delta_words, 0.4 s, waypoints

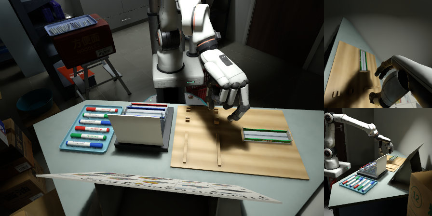R 165 474 478, -12 97 -23, 71 -8 -70, 59, tips 21 27 177, 34 107 178, 9 107 178, -14 57 93, -30 56 84. Base. Camera 593, -5 69 72, 100 7 0

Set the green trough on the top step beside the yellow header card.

R right 114 down 35 near 16 tipnear 6 ccw 28 tipleft 5 open 1t500501500i500499500m500499500r500500500l500500500 B500500500
